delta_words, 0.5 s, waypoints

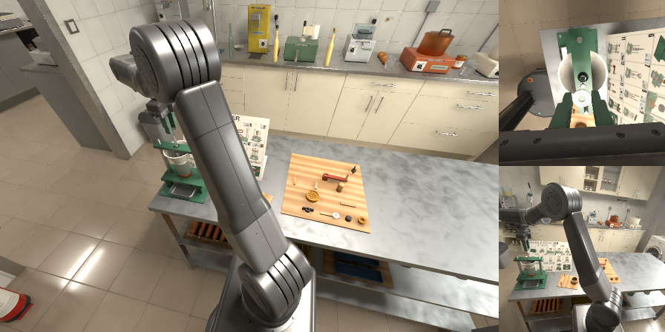R -288 428 627, 1 100 0, 23 0 97, 27. Base. Head 13 45. Camera 762, 0 71 71, 100 0 0

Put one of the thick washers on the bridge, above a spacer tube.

R left 78 down 14 away 21 tipaway 0 close 4 B500500500
